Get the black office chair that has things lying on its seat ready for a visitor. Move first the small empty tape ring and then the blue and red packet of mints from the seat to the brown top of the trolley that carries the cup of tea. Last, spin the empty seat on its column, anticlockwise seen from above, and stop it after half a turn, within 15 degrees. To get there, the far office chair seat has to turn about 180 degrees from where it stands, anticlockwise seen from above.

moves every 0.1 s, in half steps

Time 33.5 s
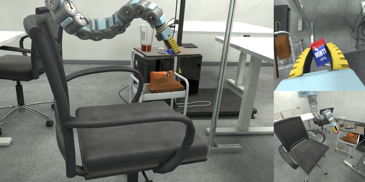C519 R554561594555583508530490405042e475530618

R538494604500484500500
R540494602502486500500
R540492600502486498500
R539492598500486498500
R540494602500486498500
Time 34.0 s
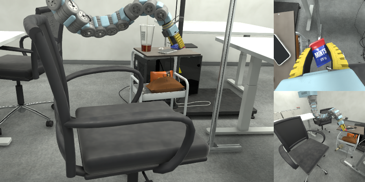C519 R564559623553584515542490410042e478526627

R540494602502486500500e526498517
R540492600502486500500e528496510
R546506605504486499500e532490500
R544504599502486500500e532478498
R537492598502486498500e538464495
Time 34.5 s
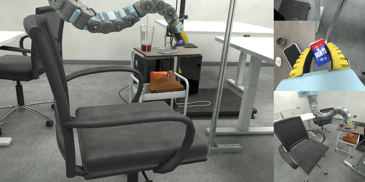C519 R575558651550584522554490416042e487522630

R538494600502486498500e540464501
R537500592502486498500e547464506
R536504584502486498500e543472516
R529520567502490500500e539480519
R521538554502494500500e530484514
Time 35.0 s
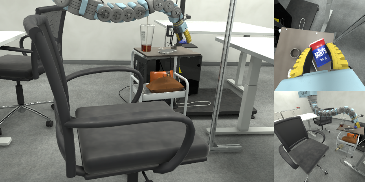C519 R584560674548584528563490423042e499512633

R516546532
R510550517
R505544507
R502538502
R502530498
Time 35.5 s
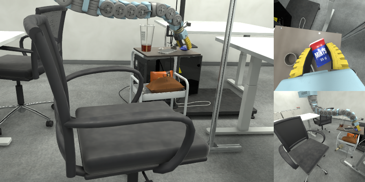C519 R585572678547583528563490423042e503512635

R502518500
R502508502
R500504500500500500529
hold
hold
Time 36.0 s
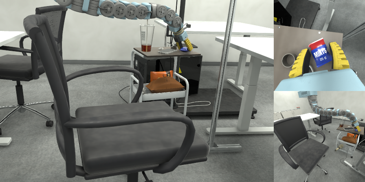C519 R586573678548583528563490423070e503513636

hold
hold
hold
R498482498
R495460497
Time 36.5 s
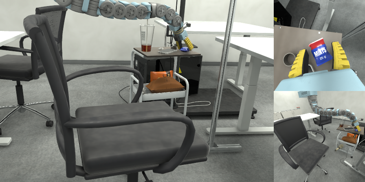C519 R585571678548583528563490423072e503513635

R492436489
R487424476
R481436452498506500500
R476462431494512501500
R470482415494514501500
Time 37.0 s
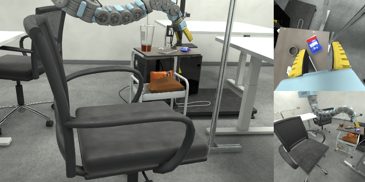C519 R580556666550583524559488420072e496514633

R468492401492516501500
R467504393490518501500
R467514393490520503500
R472522395490520503500
R474530395490520503494
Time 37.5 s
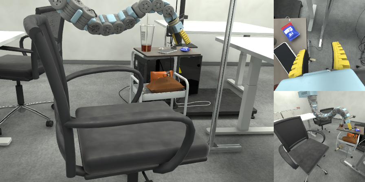C519 R572558637552585510544483412072e487525632

R478536398492518503500
R478544400490518503486
R480546400490520503500
R481552404493518505492
R483556405493518505500e489532465
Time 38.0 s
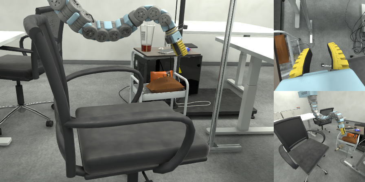C519 R567571609549587496530479407051e483535624

R483558403492518503491e489530465
R484558409492518503500e495532460
R484560411495518505491
R486562409495518505500
R486562409495518505491
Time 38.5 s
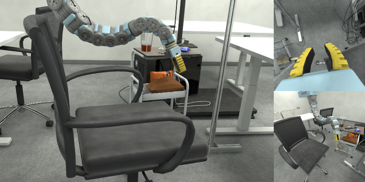C519 R563588584543588483515474405033e482544612

R486562411495518505500
R486562413497518505491
R486562411497518505500
R486560409497518505493
R487568419497516505500
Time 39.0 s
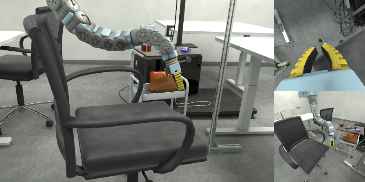C519 R560606559535590472499471404015e482550596

R491578433499512504500
R492586455500508502500
R495582476
R497568496
R500550502
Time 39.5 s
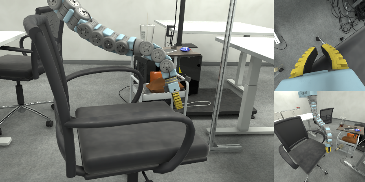C519 R558627550532590470495470405015e484554585

R503528504
R501512504
hold
R502498502500500500500
hold
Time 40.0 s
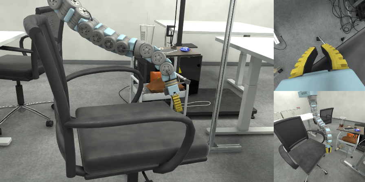C519 R558629551532590470495470405015e485554584

hold
R497500505
R493500509
R487502520
R478504529
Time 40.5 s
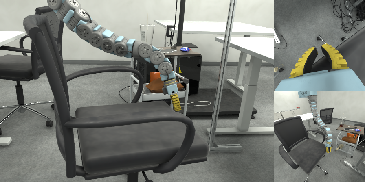C519 R556629554532590471495471405015e483557587

R467502539504504497500
R458502548505508495500
R443504556509516493500
R428506562513524490500e431540572
R421508559515526490500e429534574
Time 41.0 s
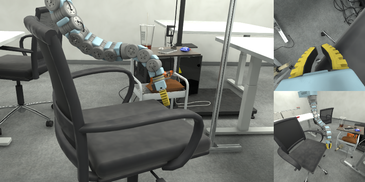C519 R542628567535590473481479404015e468567602

R419510555517526490500
R416512550517526490500
R413514544517526492500
R408518539517526494500
R404520533517524494500
